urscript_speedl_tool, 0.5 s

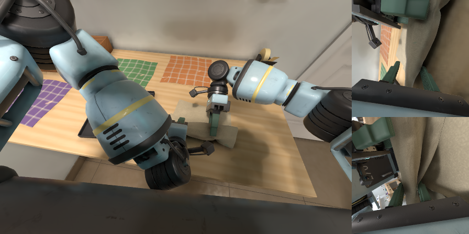R 125 384 205, -15 53 -84, 9 85 52, 33. L 17 388 222, 16 58 80, -10 81 -58, 54. Base. Head 5 55. Camera 429, 0 82 57, 100 0 0

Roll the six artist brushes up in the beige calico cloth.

speedl(in_tool([0.000, 0.000, 0.000, 0.00, 0.00, 0.00]), a=5) # right
rq_move(184) # right
speedl(in_tool([-0.002, -0.003, 0.000, 0.00, 0.00, 0.00]), a=5) # left
rq_move(143) # left
set_base([0.000, 0.000, 0.000])
set_head([0.00, 0.00])
